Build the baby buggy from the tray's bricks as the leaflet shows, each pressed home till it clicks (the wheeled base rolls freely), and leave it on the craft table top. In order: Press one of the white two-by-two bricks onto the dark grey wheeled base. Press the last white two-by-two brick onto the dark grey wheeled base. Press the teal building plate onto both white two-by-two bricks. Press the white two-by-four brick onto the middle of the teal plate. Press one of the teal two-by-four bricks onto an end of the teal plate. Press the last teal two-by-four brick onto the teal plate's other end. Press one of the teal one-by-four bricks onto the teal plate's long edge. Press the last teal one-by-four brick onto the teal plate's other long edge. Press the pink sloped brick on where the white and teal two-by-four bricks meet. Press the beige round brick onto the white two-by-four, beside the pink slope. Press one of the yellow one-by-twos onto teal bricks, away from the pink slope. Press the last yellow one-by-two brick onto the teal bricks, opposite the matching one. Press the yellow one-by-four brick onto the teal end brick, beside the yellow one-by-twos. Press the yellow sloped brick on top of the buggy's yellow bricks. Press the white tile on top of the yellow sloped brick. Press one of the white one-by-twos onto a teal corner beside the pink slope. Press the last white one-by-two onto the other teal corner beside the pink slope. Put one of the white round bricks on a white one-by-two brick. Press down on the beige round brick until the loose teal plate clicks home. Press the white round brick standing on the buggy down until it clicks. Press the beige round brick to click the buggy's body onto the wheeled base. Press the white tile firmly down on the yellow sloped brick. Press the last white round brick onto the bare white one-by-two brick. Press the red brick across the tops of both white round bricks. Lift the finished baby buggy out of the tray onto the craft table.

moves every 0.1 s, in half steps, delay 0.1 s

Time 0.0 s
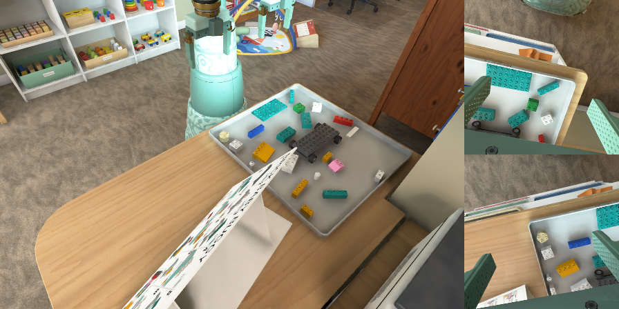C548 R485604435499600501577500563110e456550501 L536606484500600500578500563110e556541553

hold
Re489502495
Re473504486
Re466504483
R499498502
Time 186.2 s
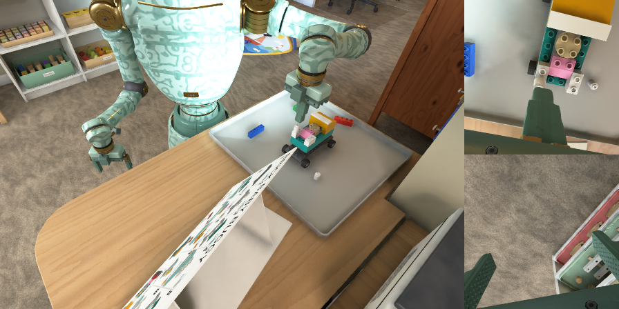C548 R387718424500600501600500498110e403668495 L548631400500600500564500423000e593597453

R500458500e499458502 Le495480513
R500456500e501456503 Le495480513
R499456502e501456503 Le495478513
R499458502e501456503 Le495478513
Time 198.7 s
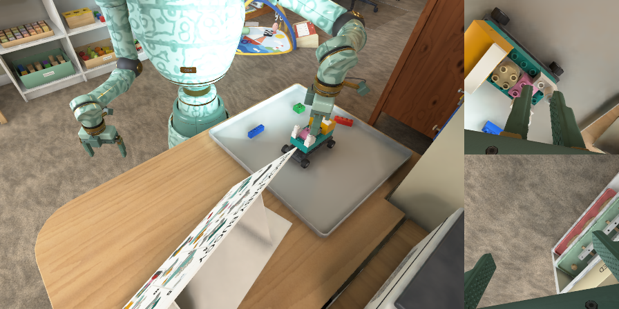C548 R387695424500600501600500498110e403644495 L560633395500600499466499406021e588591459

L582496589502504501500
L584510590502504501500
L582524589502506501500
L576544582500506500500
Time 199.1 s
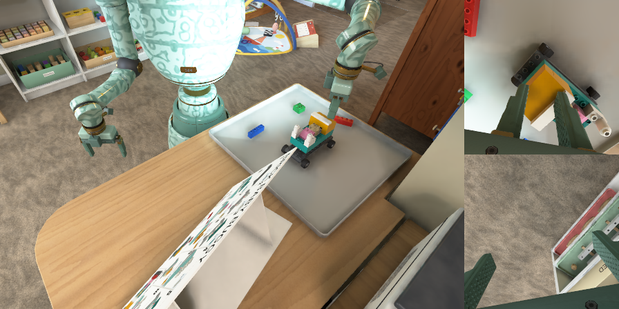C548 R387695425500600501600500498110e403644495 L576634412500600500464500407030e599578479

L570560575500506500500
L564568568
L560566562499504502500
L551558554
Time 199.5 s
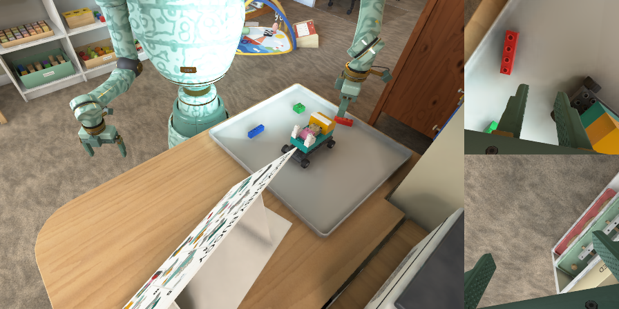C548 R387695425500600501600500498110e403644495 L591647428499600500460500408030e601557490

L540546543500502500500
L527534529
L516522518
L507512509
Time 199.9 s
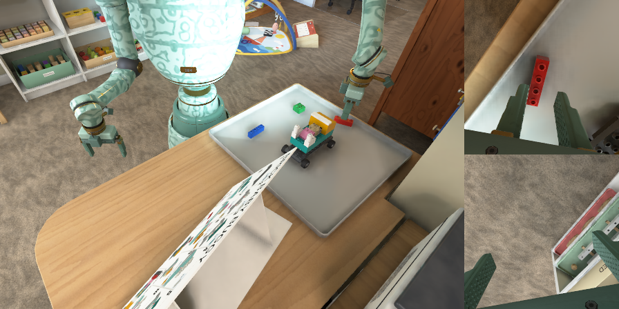C548 R387695425500600501600500498110e403644495 L599656436499600500459499409030e600555492

L502502505
hold
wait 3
L498500499
hold
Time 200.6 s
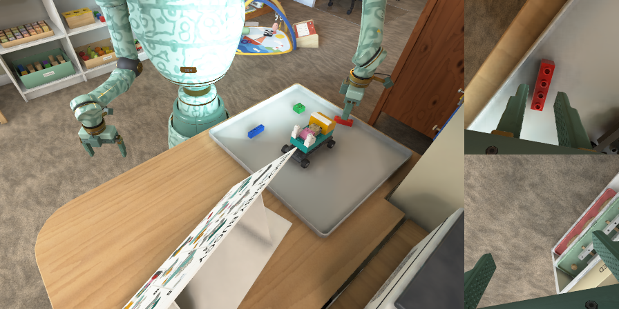C548 R387695425500600501600500498110e403644495 L599657437499600500459500409030e600554492

hold
hold
L500514500
L500528500501502498500
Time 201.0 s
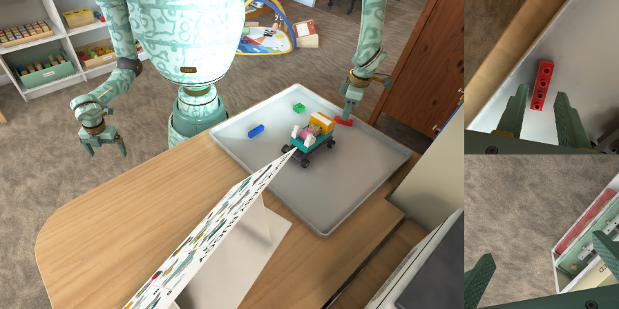C548 R387695425500600501600500498110e403644495 L599658436499600500459499409030e600556492

L502532501
L502526501
L502514501
L500506500500500500476
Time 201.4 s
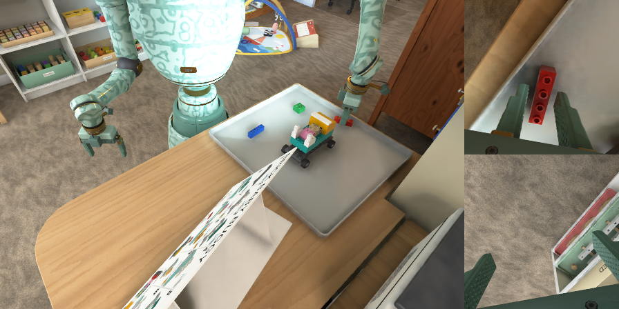C548 R387695425500600501600500498110e403644495 L600663437500600500458500409030e601559490

hold
hold
hold
L500496500
L498478499
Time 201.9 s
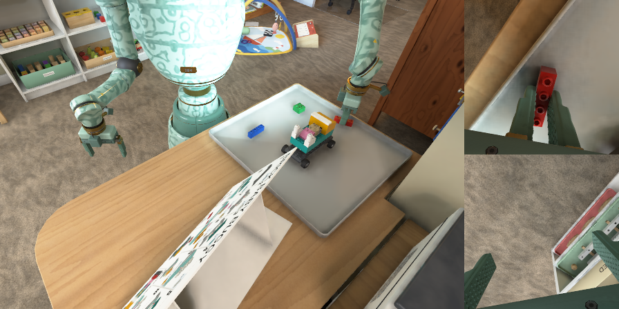C548 R387695425500600501600500498110e403644495 L600664436500600500458500409014e601560490

L493458495
L477436482500504500500
L460422466500510500500
L442416452500518500500
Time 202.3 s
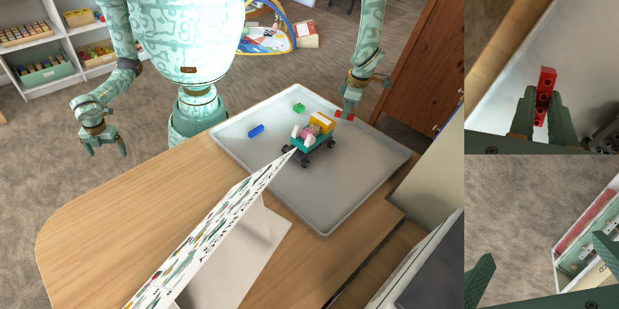C548 R387695425500600501600500498110e403644495 L597654434500600500456500410014e600556491

L433414443500522500500
L427416437502524501500
L424424433501524503500
L417448428499524502500e493628440
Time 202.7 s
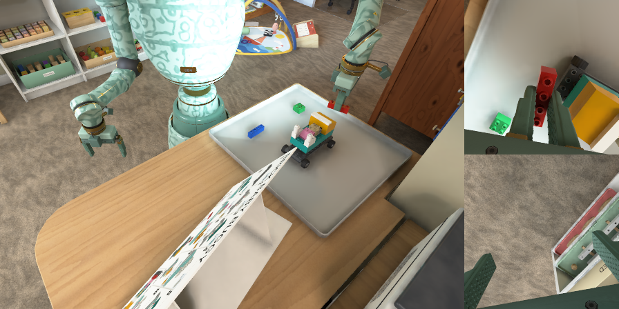C548 R387695425500600501600500498110e403644495 L582636422500600500443501418014e601558489

L411472423500526500500e474646413
L409488418500526500500
L410498421500522500500
L421500434498518499500
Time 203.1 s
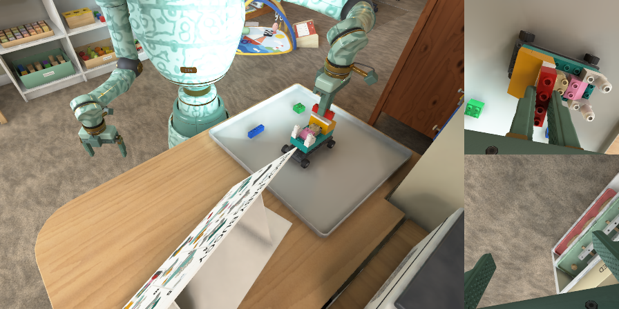C548 R387695425500600501600500498110e403645495 L564630406499600501429500430014e596584473

L437502448498514499500
L456506464
L473510478
L487506490
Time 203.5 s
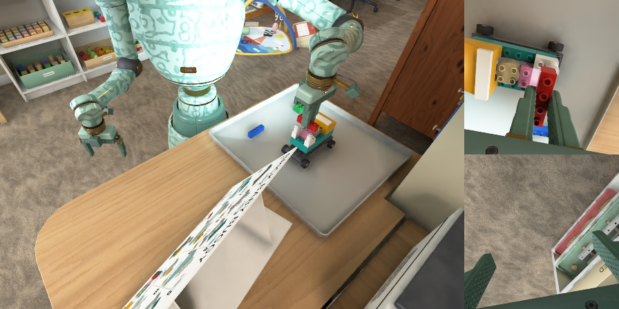C548 R387695425500600501600500498110e403645495 L553631396500600501424500436014e587592458

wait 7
L502500501
hold
hold
L499498502
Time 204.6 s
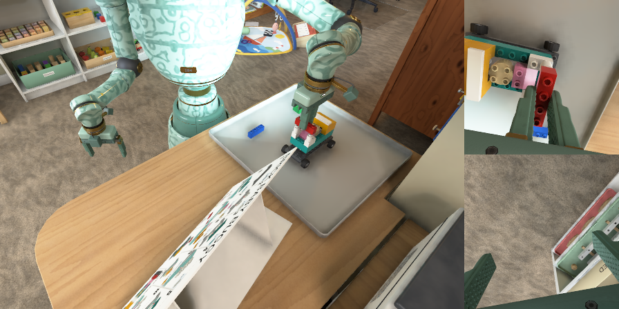C548 R387695425500600501600500498110e403645495 L552632395500600500424500435014e586593457

L499500502
L500506500
L498510499498502499500
L498510499
L497506501
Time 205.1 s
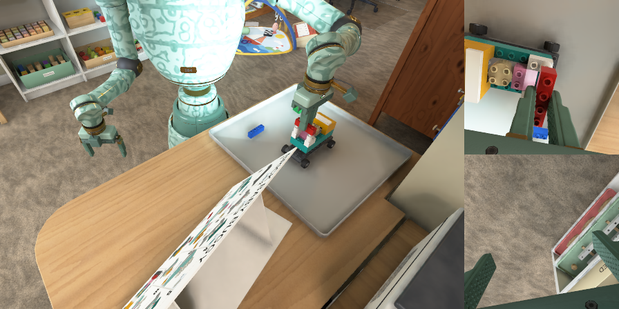C548 R387695425500600501600500498110e403645495 L552633395500600500423500436014e586594457

L498502504
L496502505
L498504504
L500508500
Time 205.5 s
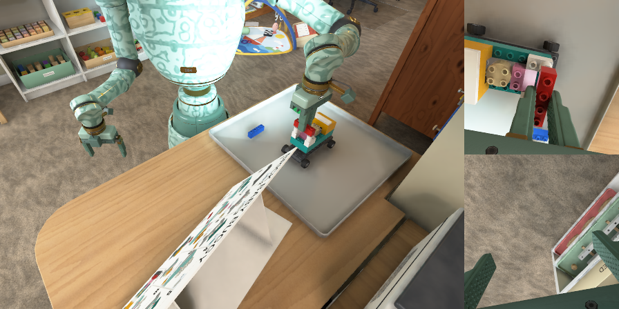C548 R387695425500600501600500498110e403644495 L551634395500600499423500436014e586595458

L500512500
L500514500
hold
hold
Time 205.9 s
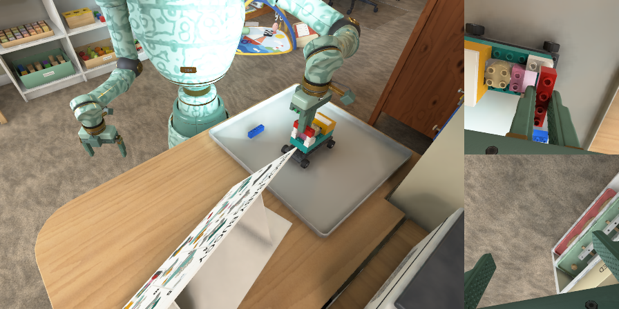C548 R387695425500600501600500498110e403644495 L551635395500600499423499436014e585595458

hold
L499502502
L499498502500500500510
L500496500500500500507
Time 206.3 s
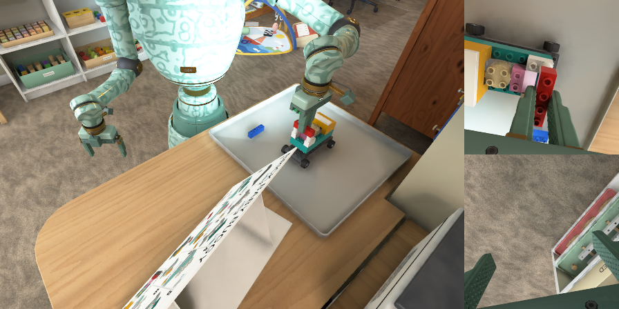C548 R387695425500600501600500498110e403645495 L551635395500600499423500436014e585595458

hold
hold
L499496502
L501480503
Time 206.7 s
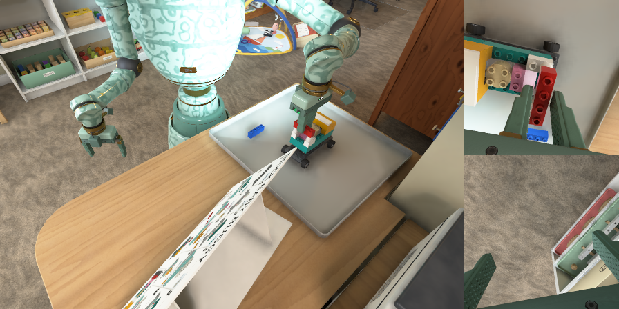C548 R387695425500600501600500498110e403645495 L552635395500600499423500436021e586595458

L503464503500496500500
L509462508500482500500
L514470513500464500540
L518480514499446502540
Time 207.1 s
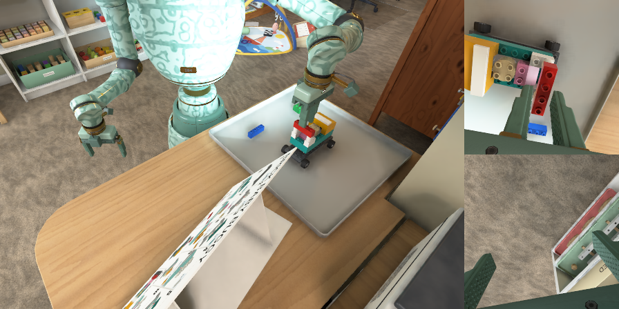C548 R387695425500600501600500498110e403645495 L552629396500600499427500432021e587591458

L518488514499432502540
L518494514500426500522
L517496516502426501500
L517500516501428503500
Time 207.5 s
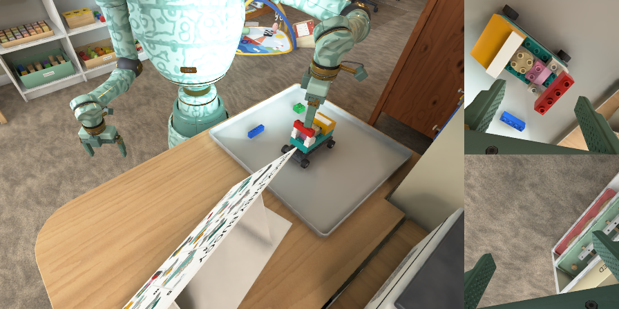C548 R387695425500600501600500498110e403645495 L556626399500600499464499407080e591585461

L517502516499428502500
L516506513500426500500
L514508513500426500500
L512512512500428500500
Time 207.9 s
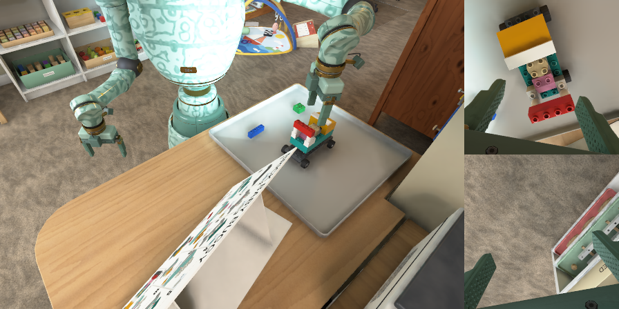C548 R387695425500600501600500498110e403645495 L560627402500600499518499402080e594581465

L511518511500432500500
L508532508501450503500
L507544505499472502500e500516511
L505542504500488500500
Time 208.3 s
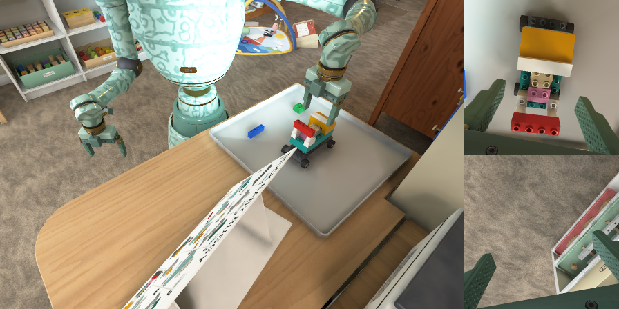C548 R387695425500600501600500498110e403645495 L562631404500600500560500420080e595580468

L501532503
L500518500
hold
hold
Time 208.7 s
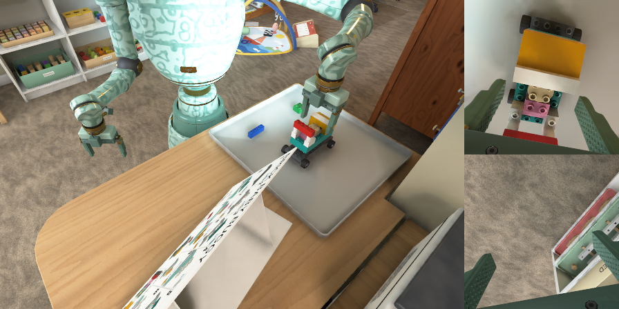C548 R387695425500600501600500498110e403644495 L563638404500600500565500424080e595583469

L499498502
hold
hold
L500516500
L498536499
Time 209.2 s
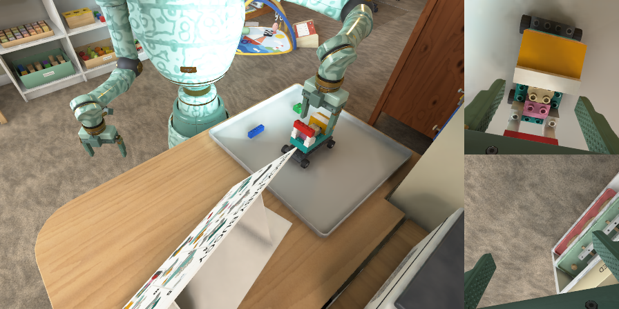C548 R387695425500600501600500498110e403644495 L562638404500600500564500424080e595583469

L497550501
L499552502
L500544500
L500532500
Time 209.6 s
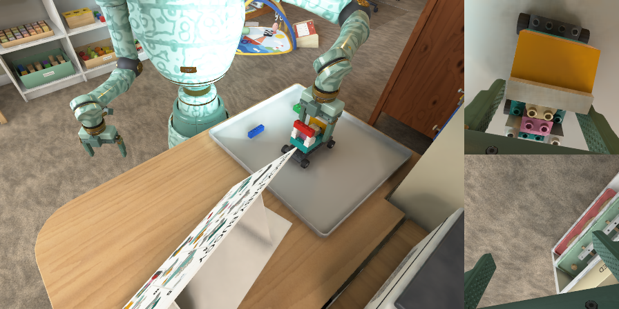C548 R387695425500600501600500498110e403644495 L562648404500600500564500424080e594587469

L500518500
hold
hold
hold
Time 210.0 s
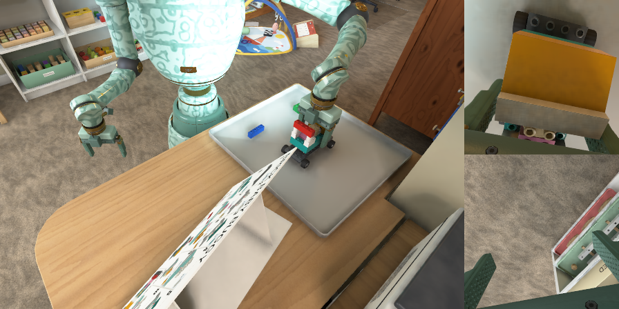C548 R387695425500600501600500498110e403644495 L562652404500600500564500424080e593589469

L500500500500502500479
hold
L499498502500500500500
hold
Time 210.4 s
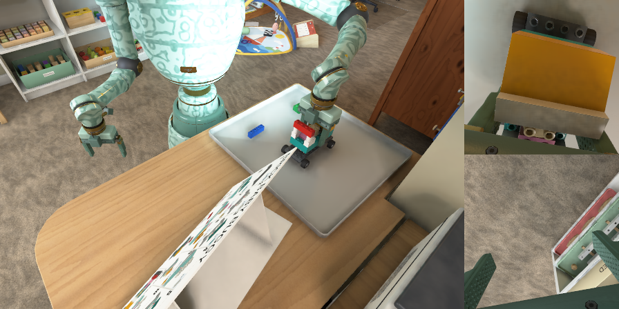C548 R387695425500600501600500498110e403644495 L562652404500600500564500423063e593589469

L497488501
L494470500500500500493
L474458494500500500504
L444454489
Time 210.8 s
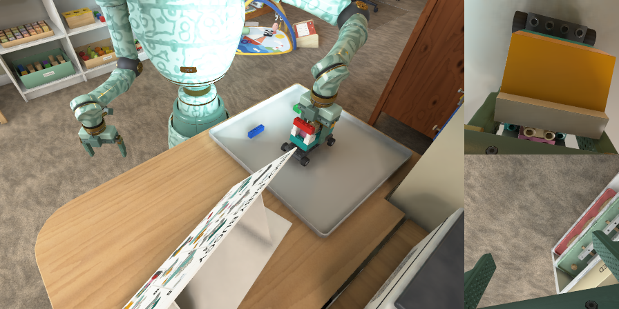C548 R387695425500600501600500498110e403644495 L561649404500600500564500423063e594588469

L420466484
L408482481
L402494480
L402498480
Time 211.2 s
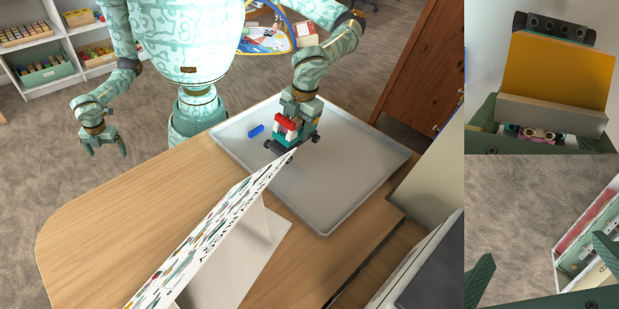C548 R387695425500600501600500498110e403644495 L545643400500600500564500423063e589590460

L402498480
L402498480
L402498480500502500500
L404498481
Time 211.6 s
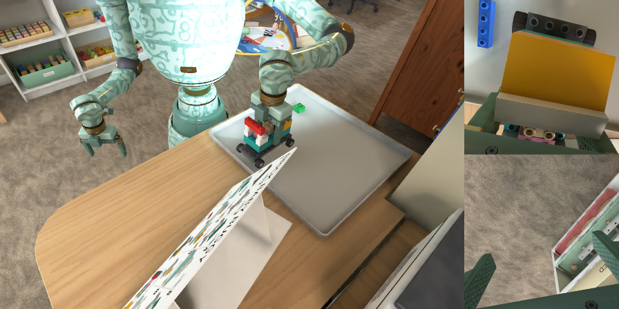C548 R387695425500600501600500498110e403644495 L524643396501600500564500423063e578595447

L404496481
L401496482e427514452
L401496482
L402498480499502502500
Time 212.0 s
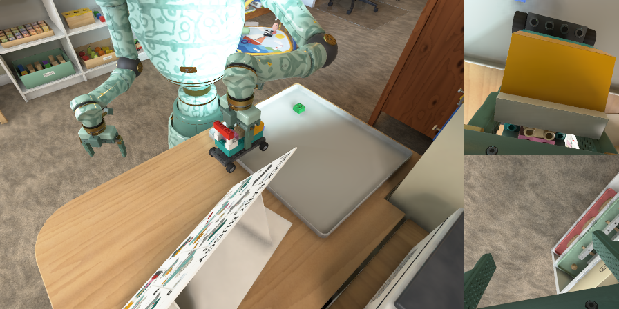C548 R387695425500600501600500498110e403644495 L503643392501600501563500423063e563597435

L404498481
L404498481
L412506482
L428522485497500501500
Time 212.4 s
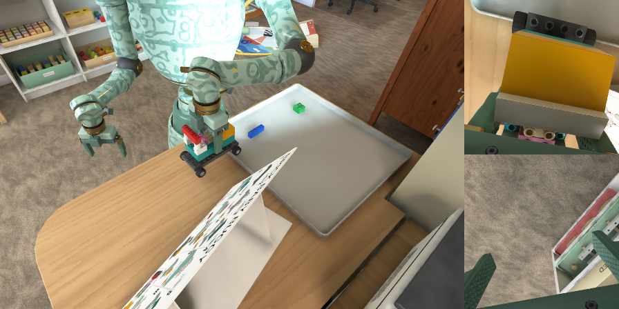C548 R387695425500600501600500498110e403644495 L483644388501600501563500422063e546597427

L454532491
L477532497
L494522500
hold
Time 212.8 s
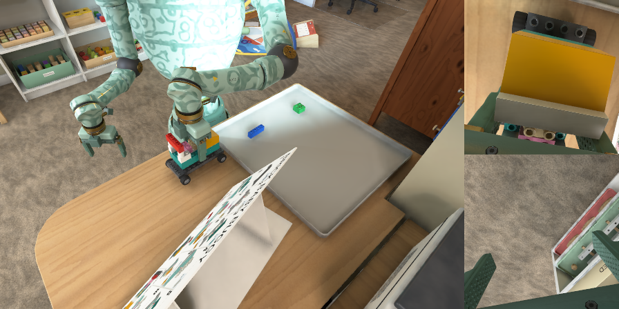C548 R387695425500600501600500498110e403644495 L474650386500600500563500422063e535601426

hold
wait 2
L502500501
L502504501e496510505
L500508500e496512505
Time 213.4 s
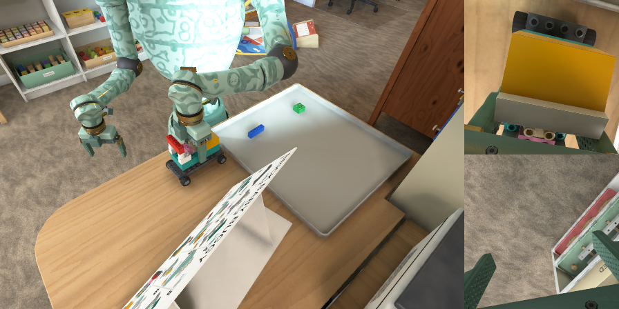C548 R387695425500600501600500498110e403644495 L474651386500600500563500422063e535601426

L499510502
L499510502
L500508500
L500508500
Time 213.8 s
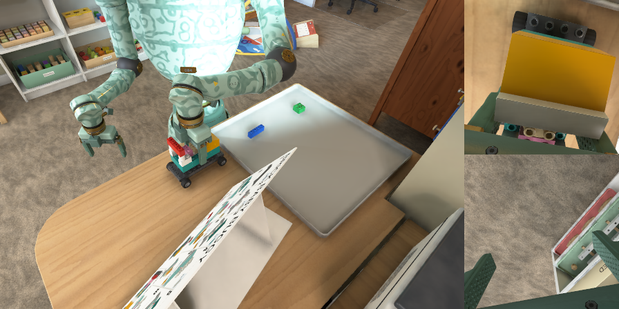C548 R387695425500600501600500498110e403644495 L474653386500600500563500422063e534603427

L499498502
hold
L500498500
hold
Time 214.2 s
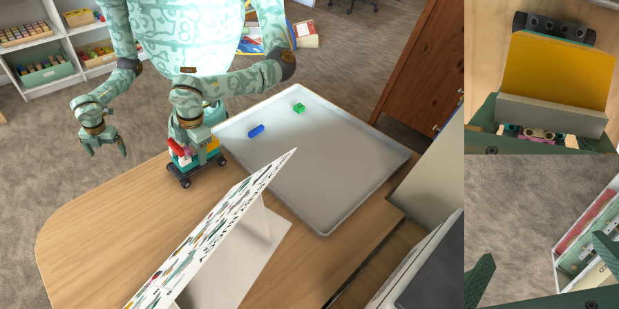C548 R387695425500600501600500498110e403644495 L474653386500600500563500422063e534603427

hold
hold
L502498501500500500514
hold
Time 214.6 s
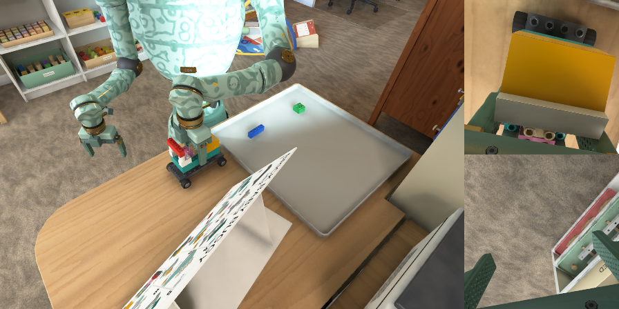C548 R387695425500600501600500498110e403644495 L474653386500600500563500422063e534603427

hold
L499500502
L499498502
L499484502
L500464500
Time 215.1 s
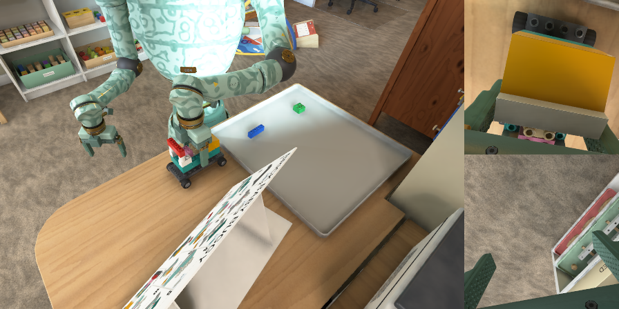C548 R387695425500600501600500498110e403644495 L474653386500600500563500422077e534603427

L500442500
L500424500
L500412500
L501410503
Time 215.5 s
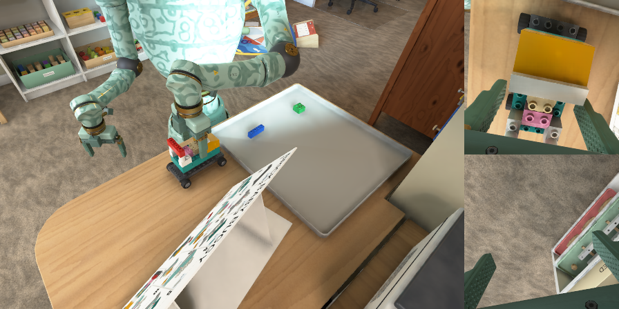C548 R387695425500600501600500498110e403644495 L474642386500600499563500422077e536596424

L499416502
L499426502
L500442500e498462490
L500460500
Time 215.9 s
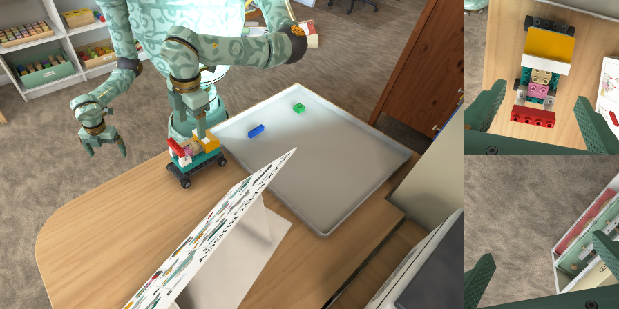C548 R387695425500600501600500498110e403644495 L474623386500600499563500422077e537582420

L500478500
hold
hold
hold
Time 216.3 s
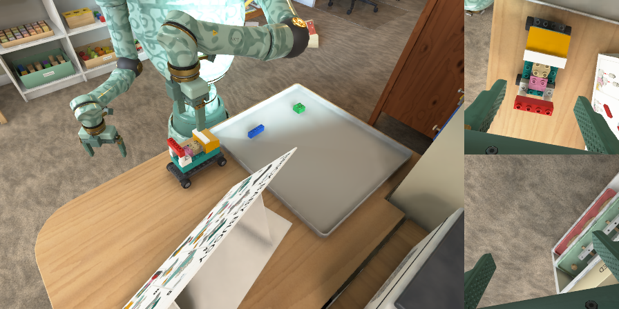C548 R387695425500600501600500498110e403644495 L474619386500600500563500422077e537580419

hold
hold
hold
hold
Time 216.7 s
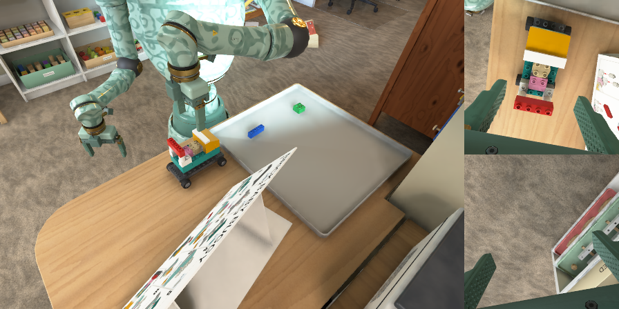C548 R387695425500600501600500498110e403644495 L474619386500600500563500422077e537580419

hold
hold
hold
hold
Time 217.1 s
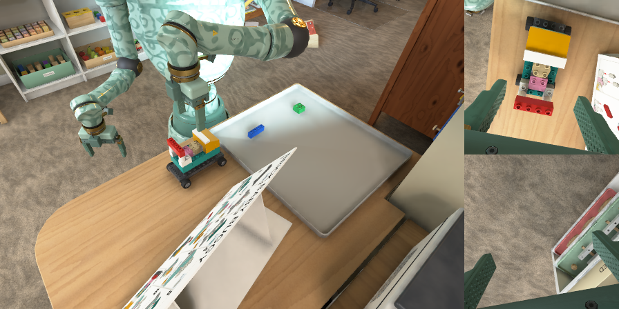C548 R387695425500600501600500498110e403644495 L474619386500600500563500422077e537580419

done
